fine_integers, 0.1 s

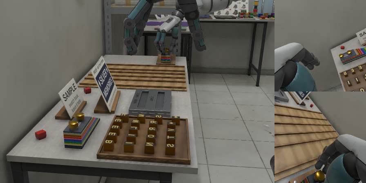R 629 -478 84, 2 0 -100, 78 63 2, 32, tips 21 32 153, 34 84 154, 9 84 154. L 580 468 291, 0 0 -100, -98 -20 0, 119, tips 22 14 152, 30 -130 154, 6 -130 154. Base. Camera 545 1114 415, 14 -93 -34, -99 -15 0
62950,-47784,8418,13456,28214,143,3204,2138,3154,15310,3376,8400,15448,891,8396,15448,58010,46845,29128,24279,-19866,-1,11900,2156,1354,15195,2991,-12965,15358,581,-13018,15446,0,0,0

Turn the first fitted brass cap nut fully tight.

62962,-47775,8089,13445,28208,136,2331,2185,3668,15261,3327,8188,15449,893,8222,15398,57992,46822,29132,24294,-19863,21,11900,2156,1352,15195,2991,-12965,15358,581,-13018,15446,10,-12,0
